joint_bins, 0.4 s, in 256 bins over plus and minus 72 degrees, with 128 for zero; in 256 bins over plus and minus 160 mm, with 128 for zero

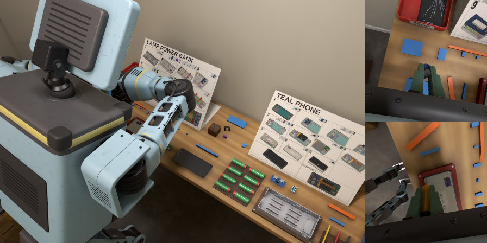R joints 108 -7 -104 90 88 -76 12, 362 118 91, -1 1 -100, 100 -7 -1, 13. L joints 58 69 -55 130 46 -75 59, 433 318 86, 43 0 -90, 0 -100 0, 10. Torso joints 454. Base. Camera -218 -632 1075, 54 40 -75, 59 -81 -1

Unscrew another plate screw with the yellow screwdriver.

129 128 127 128 129 129 41 0 128 128 128 128 128 128 128 0 128 128 128 128
